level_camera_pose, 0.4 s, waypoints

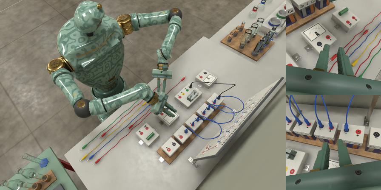R 60 906 425, 73 60 -33, -39 -3 -92, 18. L 4 929 583, -14 63 -77, -98 0 18, 18. Base. Camera 1854, -9 85 51, 99 11 0
R515727356573560467461497408018 L501732396486563423402500518018 B500500500

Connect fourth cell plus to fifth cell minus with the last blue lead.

R483733345549584476489479403018 L494737394493588452406510533019
